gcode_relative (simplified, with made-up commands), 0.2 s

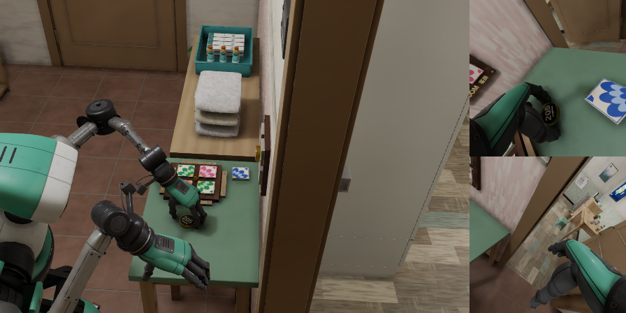R 535 -253 284, 0 0 -100, 100 0 0, 96, tips 15 -12 123, 21 106 124, 4 106 125, -13 107 122, -28 104 102. L 546 140 16, 2 -1 -100, -89 46 -2, 61, tips 15 -9 125, 24 -85 126, 6 -85 125, -10 -40 66, -22 -39 60. Base. Camera 590 -869 1138, 7 75 -65, 100 -6 3

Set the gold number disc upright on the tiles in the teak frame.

T2 G91 G1 X0.7 Y-0.1 Z-1.8
